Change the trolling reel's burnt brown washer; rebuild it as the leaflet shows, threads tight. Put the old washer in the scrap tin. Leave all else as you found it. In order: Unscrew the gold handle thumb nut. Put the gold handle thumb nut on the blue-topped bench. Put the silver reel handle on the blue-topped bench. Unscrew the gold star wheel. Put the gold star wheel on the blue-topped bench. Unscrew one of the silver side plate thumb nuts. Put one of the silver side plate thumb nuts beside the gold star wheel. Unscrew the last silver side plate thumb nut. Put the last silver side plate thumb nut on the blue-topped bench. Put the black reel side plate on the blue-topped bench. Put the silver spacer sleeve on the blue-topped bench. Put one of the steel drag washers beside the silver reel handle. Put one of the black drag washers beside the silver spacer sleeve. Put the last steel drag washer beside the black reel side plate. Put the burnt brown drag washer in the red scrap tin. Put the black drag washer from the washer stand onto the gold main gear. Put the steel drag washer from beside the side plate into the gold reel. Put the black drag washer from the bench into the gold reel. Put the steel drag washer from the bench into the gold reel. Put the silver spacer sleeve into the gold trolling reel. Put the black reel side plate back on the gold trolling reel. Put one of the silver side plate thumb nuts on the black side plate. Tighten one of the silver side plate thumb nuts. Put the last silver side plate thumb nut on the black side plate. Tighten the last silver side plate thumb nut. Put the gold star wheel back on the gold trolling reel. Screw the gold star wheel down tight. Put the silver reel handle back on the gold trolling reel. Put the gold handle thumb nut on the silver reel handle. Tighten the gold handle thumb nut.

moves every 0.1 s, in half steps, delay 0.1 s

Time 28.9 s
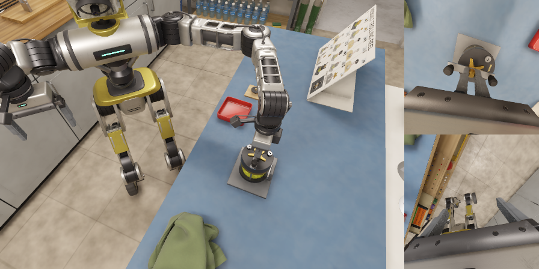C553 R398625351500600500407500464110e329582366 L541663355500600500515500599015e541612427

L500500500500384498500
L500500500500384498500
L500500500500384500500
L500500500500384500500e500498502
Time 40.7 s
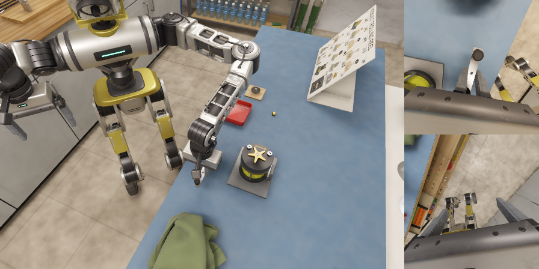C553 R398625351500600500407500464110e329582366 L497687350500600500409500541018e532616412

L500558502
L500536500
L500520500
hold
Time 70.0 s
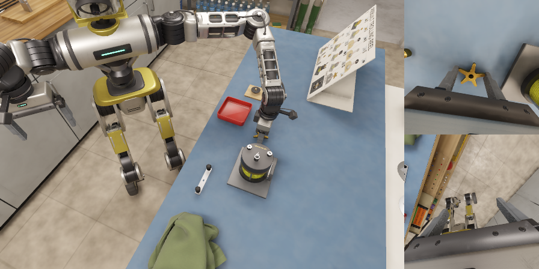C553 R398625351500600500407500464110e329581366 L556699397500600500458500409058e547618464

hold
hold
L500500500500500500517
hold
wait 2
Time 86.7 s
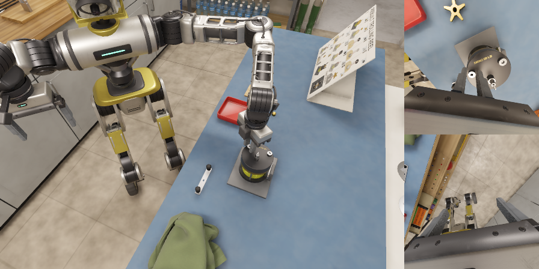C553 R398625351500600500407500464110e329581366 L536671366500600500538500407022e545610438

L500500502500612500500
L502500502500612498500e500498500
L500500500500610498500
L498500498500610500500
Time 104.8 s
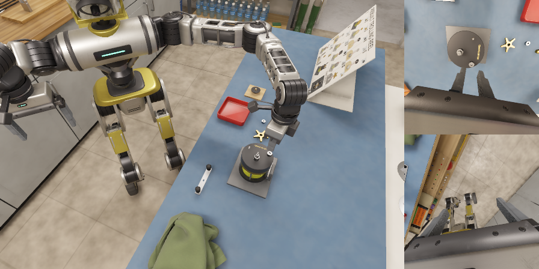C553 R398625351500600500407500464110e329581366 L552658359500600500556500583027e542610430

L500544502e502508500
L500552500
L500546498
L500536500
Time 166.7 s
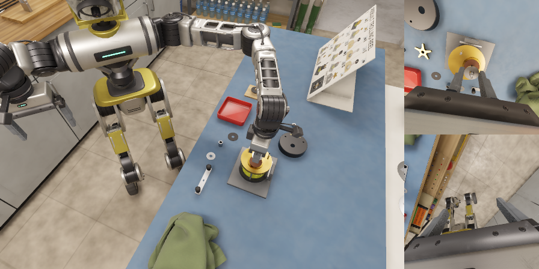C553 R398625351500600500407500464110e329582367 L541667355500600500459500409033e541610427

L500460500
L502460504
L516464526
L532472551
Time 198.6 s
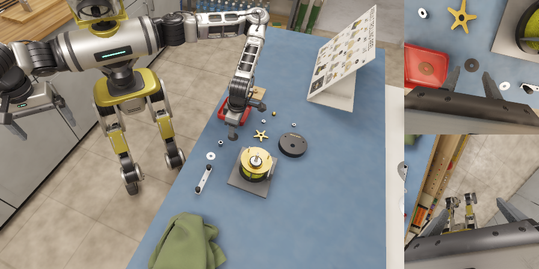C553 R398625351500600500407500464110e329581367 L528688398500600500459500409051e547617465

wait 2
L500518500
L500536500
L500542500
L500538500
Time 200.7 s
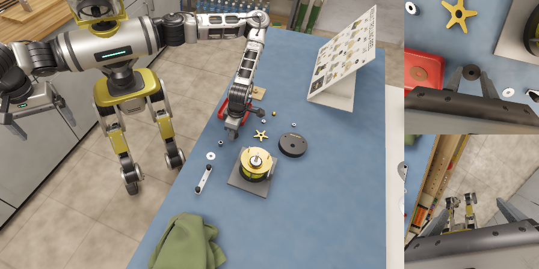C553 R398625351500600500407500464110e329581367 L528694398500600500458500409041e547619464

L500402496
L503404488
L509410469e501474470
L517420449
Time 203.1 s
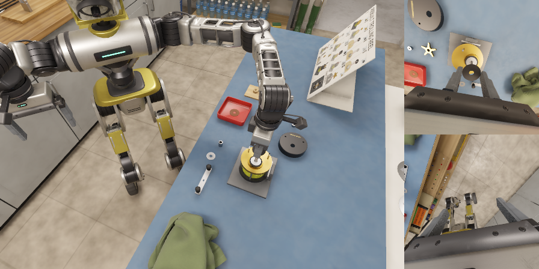C553 R398625351500600500407500464110e329581367 L541659355500600500458500409041e540607427

L502520500
L500520500
L500516500
L500516500
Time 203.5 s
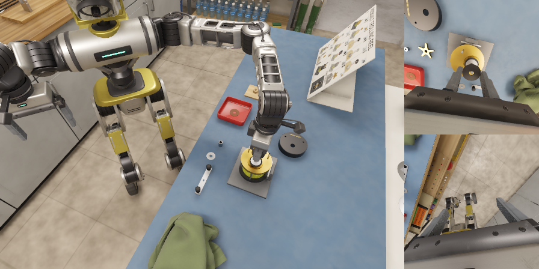C553 R398625351500600500407500464110e329581367 L541664355500600500459500409041e541609427

L500518500
L500522500
L500528500
L500530500
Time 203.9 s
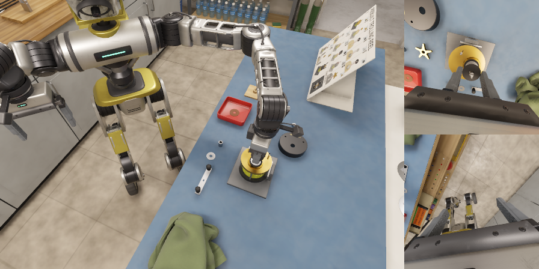C553 R398625351500600500407500464110e329581367 L541668355500600500459500409041e541611427

L500530500
L500522500
L500516500
hold
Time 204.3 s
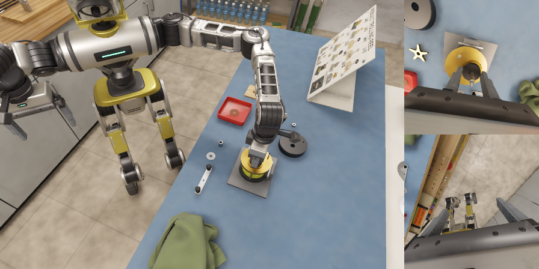C553 R398625351500600500407500464110e329581367 L541674355500600500459500409041e541613427

hold
hold
L500500500500500500510
hold
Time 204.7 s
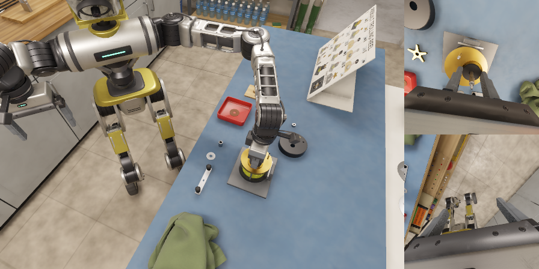C553 R398625351500600500407500464110e329581367 L541675355500600500459500409041e541614427

hold
hold
L500488500
L500468500
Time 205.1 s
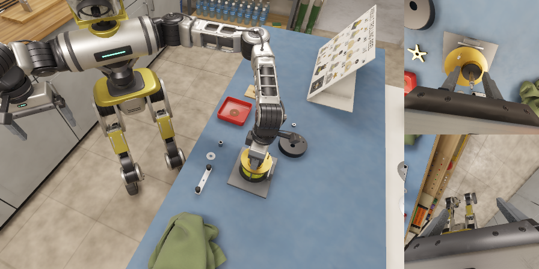C553 R398625351500600500407500464110e329581367 L541675355500600500459500409051e541614427

L498450500e498472500
L498442500
L492440503500500500492
L479444512
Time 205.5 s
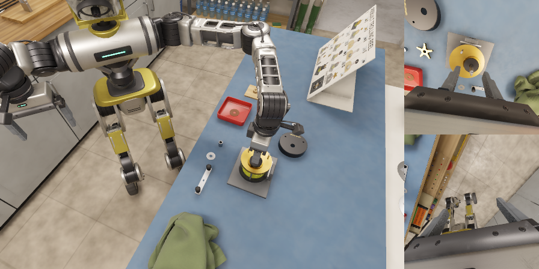C553 R398625351500600500407500464110e329581367 L540662355500600500459500409043e541608428

L455458526
L430480540
L417498549
L413504550
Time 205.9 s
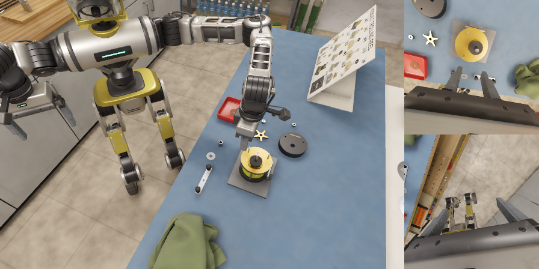C553 R398625351500600500407500464110e329581367 L526657363501600499459500409043e543606434

L413514546
L418532545e503504508
L432558538e502510502
L451578528e502520498
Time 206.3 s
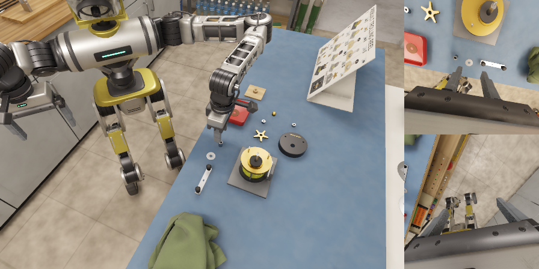C553 R398625351500600500407500464110e329581367 L510662372501600499458500409043e544607436

L470592517
L485596507
L496584502
L500562502
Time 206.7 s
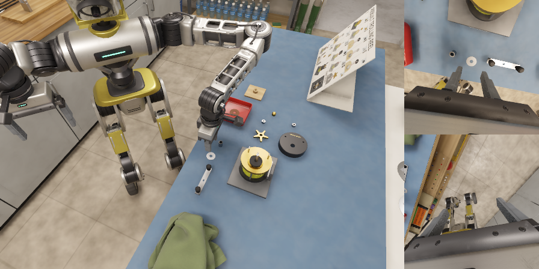C553 R398625351500600500407500464110e329581367 L505682375500600500459500409043e544613435

L500538502
hold
L500502498
hold
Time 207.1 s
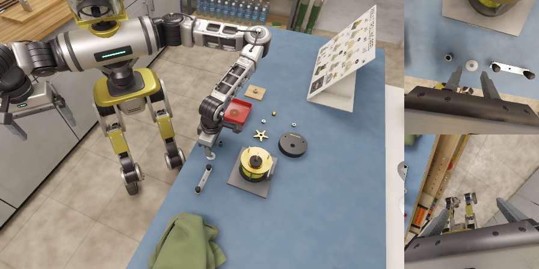C553 R398625351500600500407500464110e329581367 L505688375500600500459500409043e544617434

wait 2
L500516500
L500534500
L500542500
L500538498
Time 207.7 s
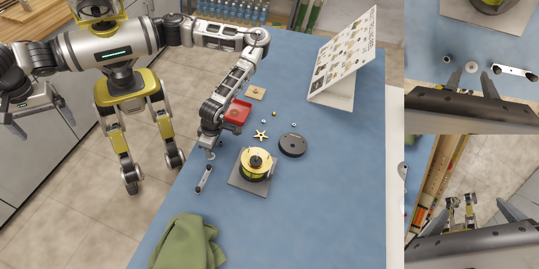C553 R398625351500600500407500464110e329581367 L505692375500600500459500409043e543618433

L500528500e497504492
L500518500
hold
L500502500
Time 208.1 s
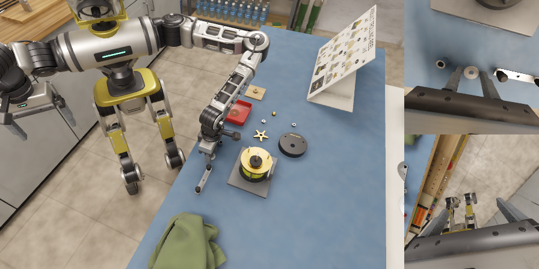C553 R398625351500600500407500464110e329582367 L505699375500600500459500409043e543620432

L500500500500500500486
hold
hold
hold
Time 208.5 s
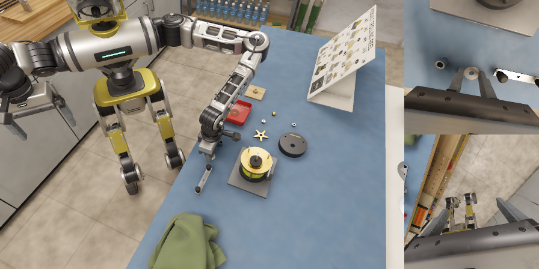C553 R398625351500600500407500464110e329582367 L505699375500600500459500409033e543620432

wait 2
L500478500
L500454500
L500430500
L502414500
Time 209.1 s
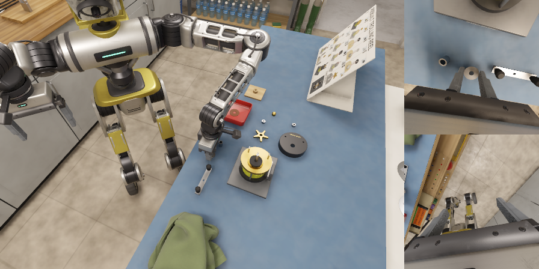C553 R398625351500600500407500464110e329582367 L505694375500600500459500409033e543618433

L502406498
L509406495
L523412488e499462508
L540420480
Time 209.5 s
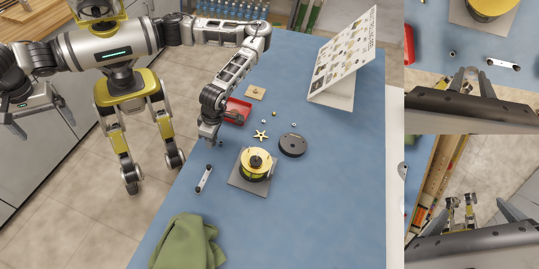C553 R398625351500600500407500464110e329582367 L506674374500600499459500409033e544612435

L557440469
L570460460
L580478455
L583492453
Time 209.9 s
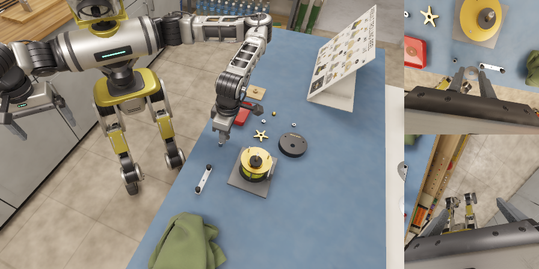C553 R398625351500600500407500464110e329581367 L517660368500600500459500409033e543607435

L581500453
L578502457
L561502467
L540502478
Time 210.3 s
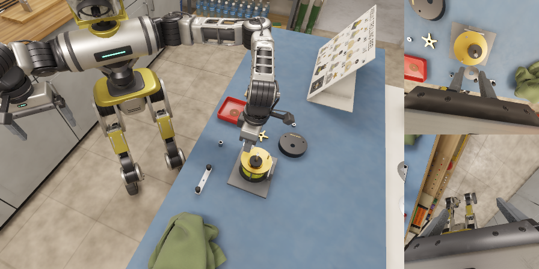C553 R398625351500600500407500464110e329581367 L535659358500600500459500409033e542607430

L519502488
hold
L500500500
hold
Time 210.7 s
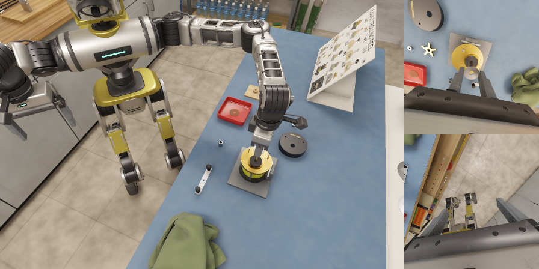C553 R398625351500600500407500464110e329581367 L541659355500600500459500409033e540608427

hold
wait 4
L500508500e500496502
L500518500
L500520498
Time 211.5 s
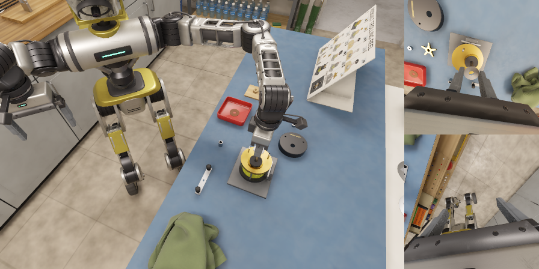C553 R398625351500600500407500464110e329581367 L541659355500600500459500409033e540607427

L500520500
L500518500
L500516500
L500516500
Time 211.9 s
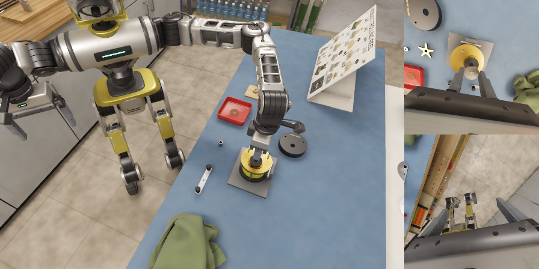C553 R398625351500600500407500464110e329581367 L541664355500600500459500409033e541609427

L500518500
L500522500
L500526500
L500528500
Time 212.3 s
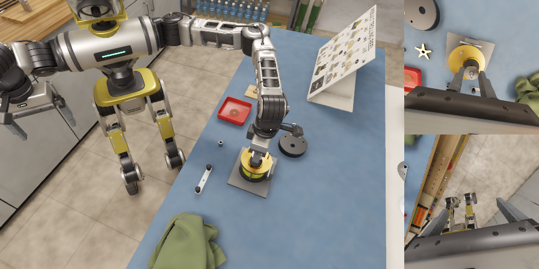C553 R398625351500600500407500464110e329581367 L541668355500600500459500409033e541611427

L500528500
L500522500
L500514500
L500506500
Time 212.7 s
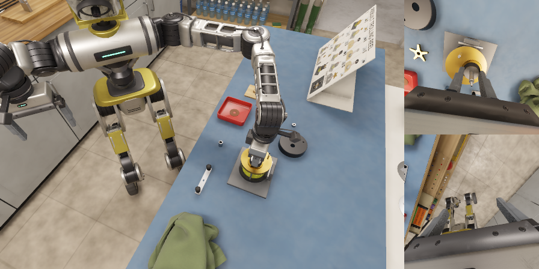C553 R398625351500600500407500464110e329581367 L541674355500600500459500409033e541613427

hold
hold
hold
L500500500500500500510
L500500500500500500508
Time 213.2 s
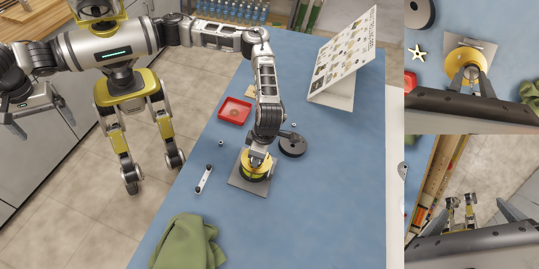C553 R398625351500600500407500464110e329581367 L541675355500600500459500409044e541613427

hold
hold
L500490500
L500470500
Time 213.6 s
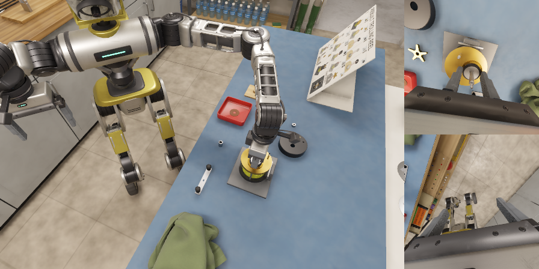C553 R398625351500600500407500464110e329581367 L541674355500600500459500409041e541613427

L500452500
L500444500e498474502
L495444506500500500487e499472506
L486446517e503474512
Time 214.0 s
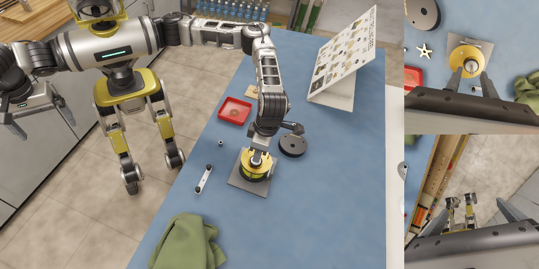C553 R398625351500600500407500464110e329581367 L541664355500600500459500409040e541610427

L471458536
L453478558
L443494571500498502500
L439500575
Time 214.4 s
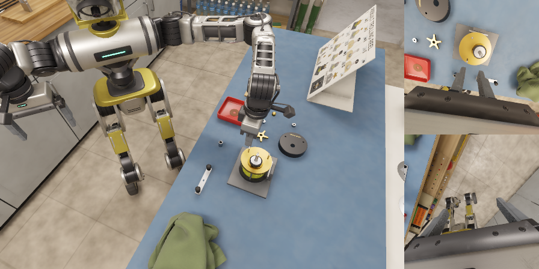C553 R398625351500600500407500464110e329581367 L533656365500600499459499409028e543606435

L439510575502498500500
L441524571
L448546564
L459568551e505516531
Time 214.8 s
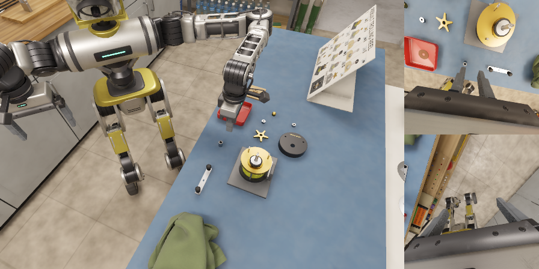C553 R398625351500600500407500464110e329581367 L518662382501600500460500408028e547610449

L471582534502498502500
L484586519
L493578507
L498558502
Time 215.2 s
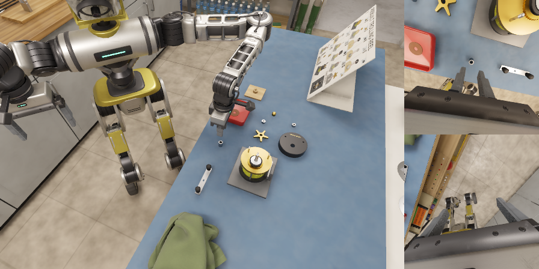C553 R398625351500600500407500464110e329581367 L514678387500600500461500408028e547613451

L500536500
hold
L500502500
hold
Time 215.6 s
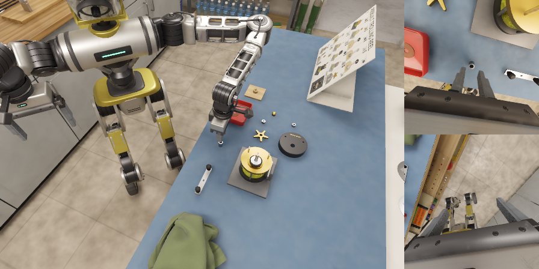C553 R398625351500600500407500464110e329581367 L514684387500600500461500408028e547616450

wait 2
L500520500
L500540500
L500548500
L500546500
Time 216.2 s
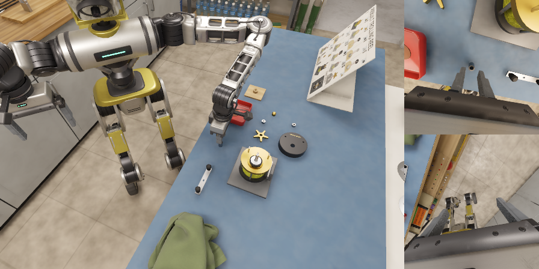C553 R398625351500600500407500464110e329581367 L514689387500600500461500408028e547617449

L500534500
L500520500
L500510500
hold
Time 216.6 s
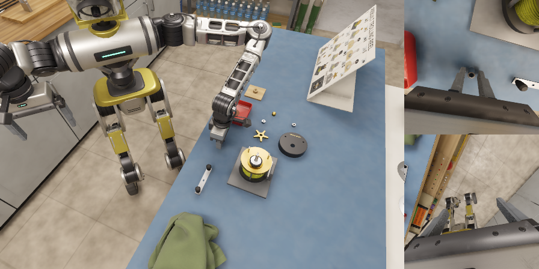C553 R398625351500600500407500464110e329581367 L514696387500600500461500408028e547620448

hold
L500500500500500500483
hold
hold
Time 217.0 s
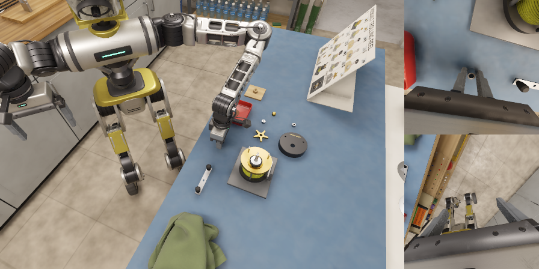C553 R398625351500600500407500464110e329581367 L514697387500600500461500408015e547620448

hold
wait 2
L500476500e502484502
L500452500
L500428500
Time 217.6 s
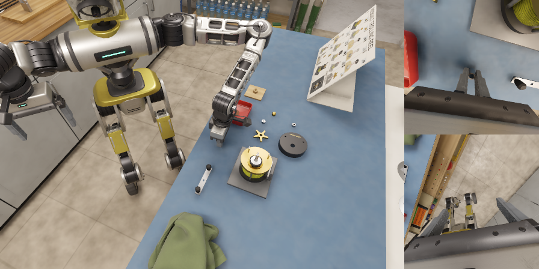C553 R398625351500600500407500464110e329581367 L514693387500600500461500408015e547619448

L500412500500498500500
L502404498
L507406493
L516412479
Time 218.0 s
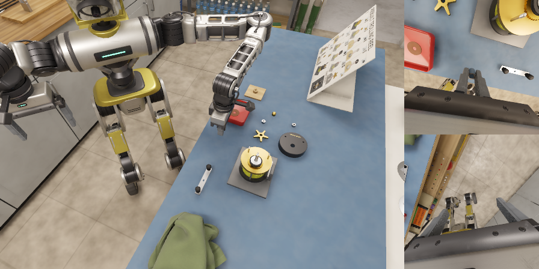C553 R398625351500600500407500464110e329581367 L515674387500600500461500408015e547614451

L527420464
L541438447500498500500e493472467
L552458436
L559478429
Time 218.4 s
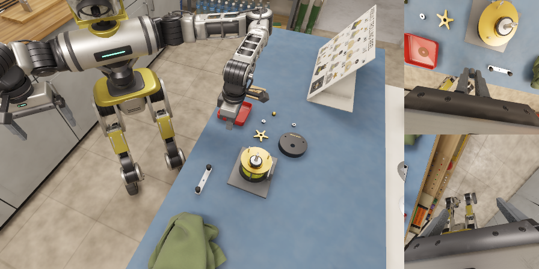C553 R398625351500600500407500464110e329581367 L522658378499600500462500407015e546608447

L561494427
L561500425
L557502429498498498500
L545502446
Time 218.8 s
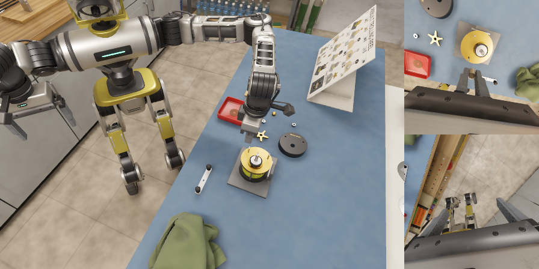C553 R398625351500600500407500464110e329581367 L537656360499600500463500407015e542606432

L531502465e487494471
L516502483
L505500494
hold
